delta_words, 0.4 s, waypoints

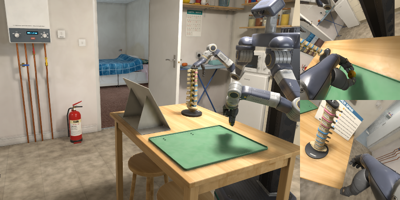R 383 286 1928, 2 100 4, -96 3 -29, 78, tips 15 0 125, 21 93 126, 4 94 125, -12 94 122, -28 95 107. L 466 456 1307, 0 100 0, -23 0 -97, 19, tips 16 -29 125, 24 -63 125, 6 -64 126, -9 -40 61, -21 -40 55. Base. Camera 1275, 0 25 97, 100 -1 0

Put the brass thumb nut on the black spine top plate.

R down 22 near 18 tipaway 2 ccw 23 tipleft 1 open 1t500500500i500500500m500500500r500500500l500500500 L left 35 up 80 away 64 ccw 10 close 15t502476492i498511497m500513495r500499496l500500497 B500500500
